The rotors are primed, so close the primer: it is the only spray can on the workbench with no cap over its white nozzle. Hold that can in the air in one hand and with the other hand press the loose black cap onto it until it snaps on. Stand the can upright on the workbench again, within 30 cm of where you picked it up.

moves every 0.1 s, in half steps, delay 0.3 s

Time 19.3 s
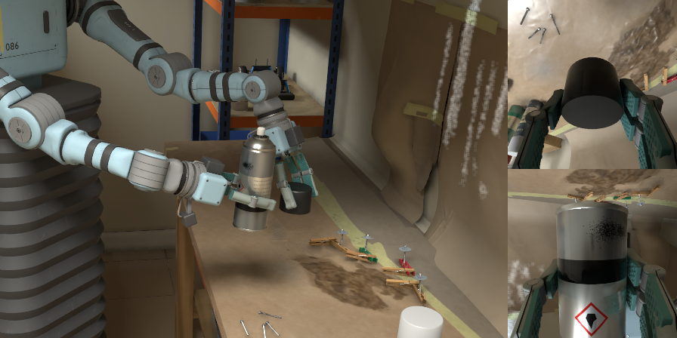C520 R507628568584535542455501590064e404595565 L528632587536590474551504586061e458584636

L477394486499500504500
L465398491499500504500
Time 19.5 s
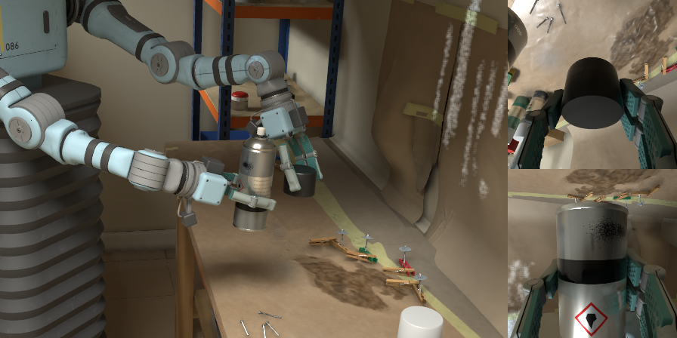C520 R507628568584535542455501590064e404595565 L529621584536590474551504586061e459578633

L453402491499502506500
L444408485499502506500
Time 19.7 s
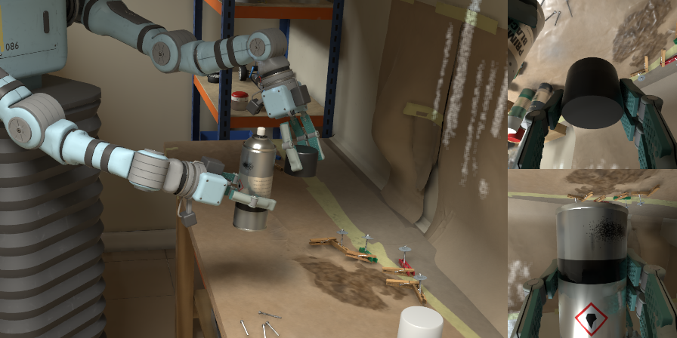C520 R507628568584535542455501590064e404595565 L528610582535590474550505586061e460572632

L440426465499502506500
L442450446
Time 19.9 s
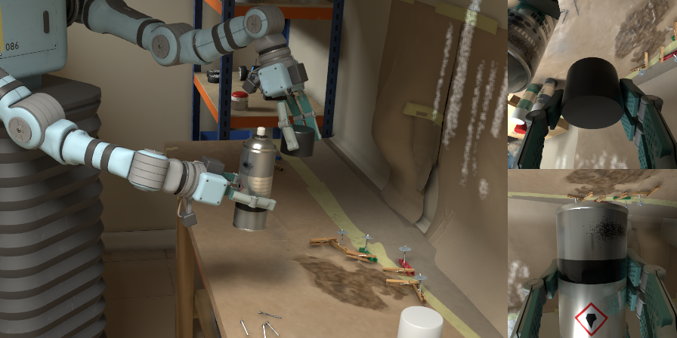C520 R507628568584535542455501589064e404595565 L526602581535590474550506586061e460569630

L452488442
L464520450
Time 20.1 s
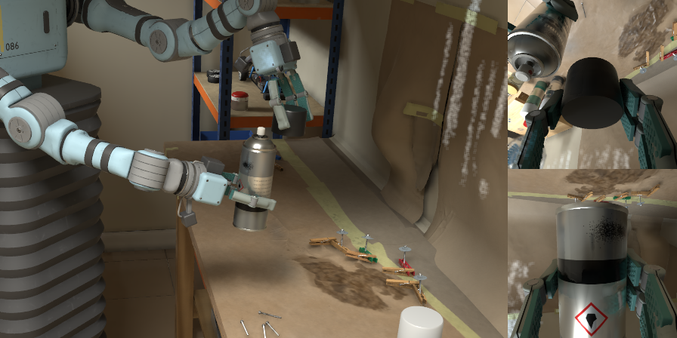C520 R507628568584535542455501589064e404595565 L520589580533590473551507586061e459566628

L480534471
L492530489
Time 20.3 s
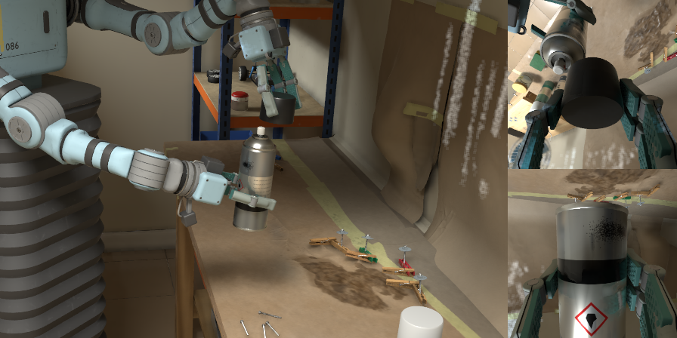C520 R507628568584535542455501590064e404595565 L514584575531591473551508586061e457562624

L496518501
L498506502500500500500
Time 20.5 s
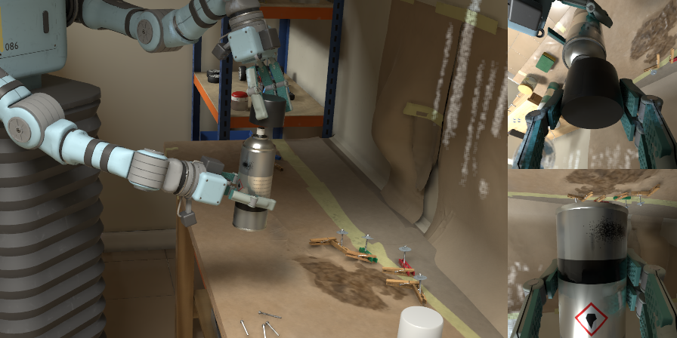C520 R507628568584535541456501590064e404595565 L510585569531591473551508586061e454561622

hold
hold
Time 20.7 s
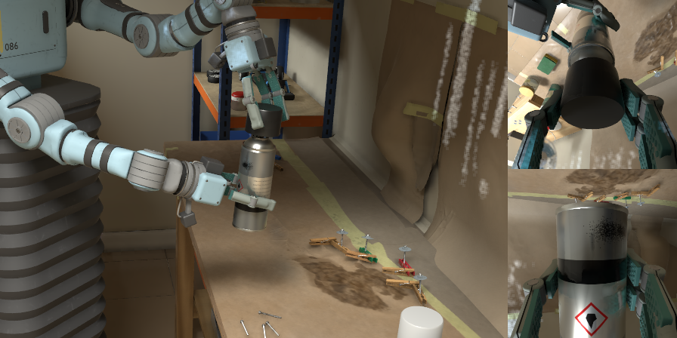C520 R507628567584535542455501590064e404595565 L509589567531591473551508586062e453564621

L496498499500500500504
hold
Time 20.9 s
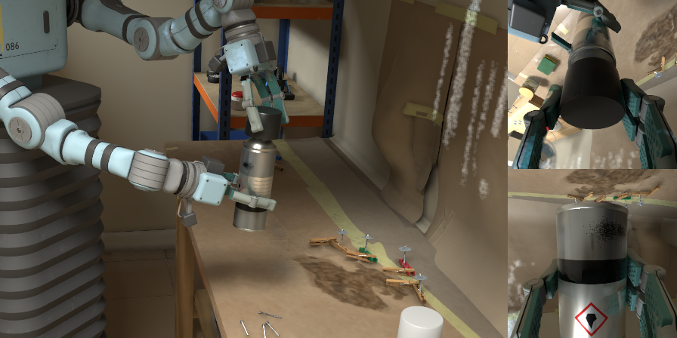C520 R507628568584535542455501590064e404595565 L509590568531591473551508586064e453565621

L498506500500500500490
L496520501
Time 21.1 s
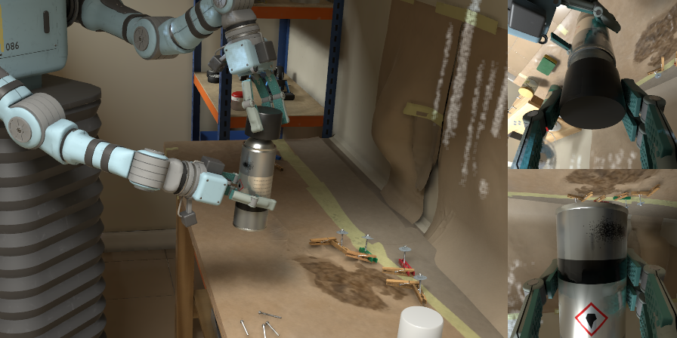C520 R507628568584535542455501590064e404595565 L509590568531591473551508586064e453564621

L494528501
L494526499
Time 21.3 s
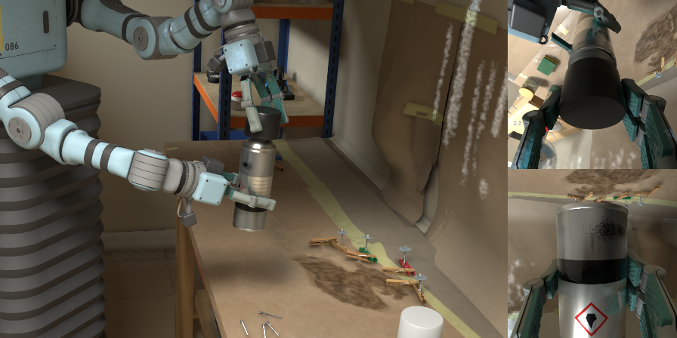C520 R507628568584535542455501590064e404595565 L509590567531591473551508586065e453564621

L496520499
L496518501
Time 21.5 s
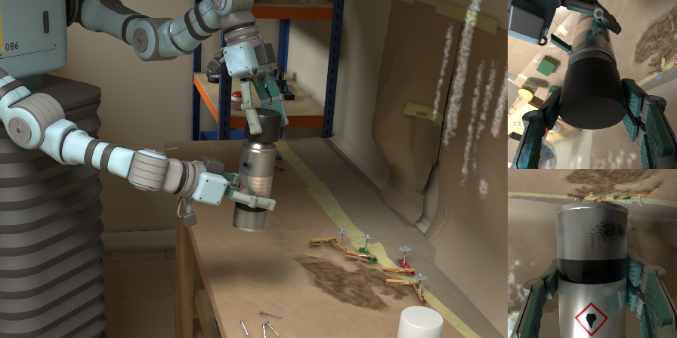C520 R507628568584535542455501590064e404595565 L508591567531591473551508586065e452566621

L496518501
L496520501
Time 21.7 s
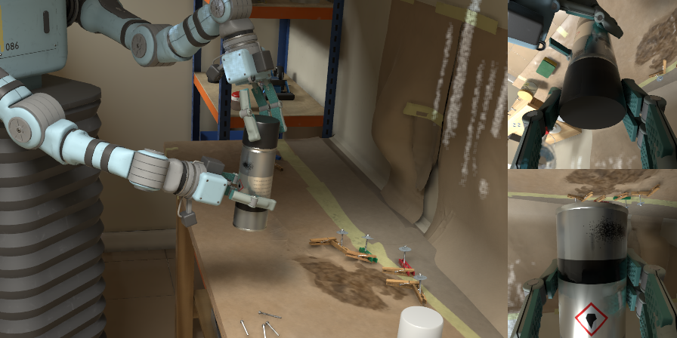C520 R507628568584535542455501590064e404595565 L508594567531591473551508586065e451569621

L498522500
L498524500
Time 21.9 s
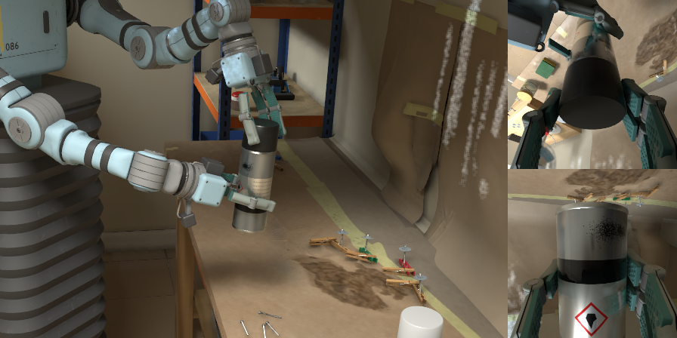C520 R507629568584535542455500590064e404595565 L508596567531591473551508586065e451570621

L496524501
hold
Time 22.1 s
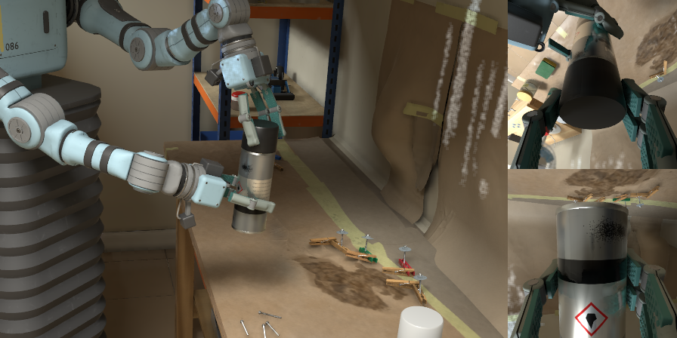C520 R507629568584535542455500590064e404595565 L508596567531591473551508586065e451570621

hold
hold
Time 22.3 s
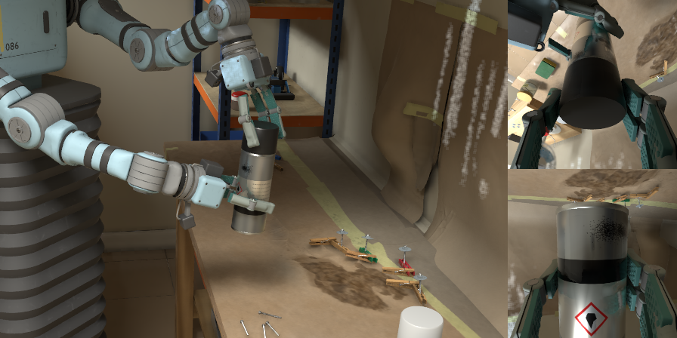C520 R507630568584535542455500590064e404595565 L508597567531591473551508586065e451571621

L498506500
L500492502
